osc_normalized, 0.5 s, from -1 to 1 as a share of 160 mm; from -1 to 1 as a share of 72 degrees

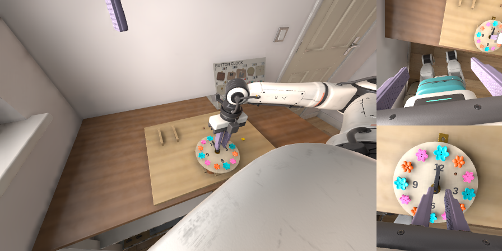R 318 -362 98, 0 0 -100, -30 -96 0, 23. L 340 -29 531, 0 0 -100, 0 -100 0, 128. Base. Camera 136 -49 543, 57 -43 -70, -60 -80 0

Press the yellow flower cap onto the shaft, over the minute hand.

[-0.047, -0.604, 0.018, 0.000, 0.000, 0.119, 0.55, 0.000, 0.000, 0.000, 0.000, 0.000, 0.000, -1.00, 0.000, 0.000, 0.000]
